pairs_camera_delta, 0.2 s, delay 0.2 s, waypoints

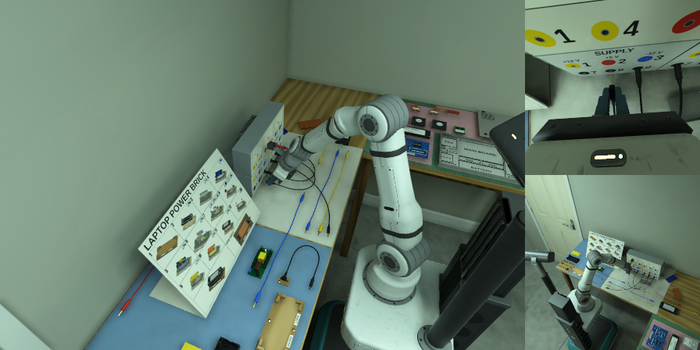R 31 23 1335, -46 50 73, 38 -63 67, 10. Base. Camera 965, -1 -73 -68

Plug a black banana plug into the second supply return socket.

position x=-6 y=-3 z=+1 grip=-9 | base forward=+0 left=+0 turn_left=+0.0
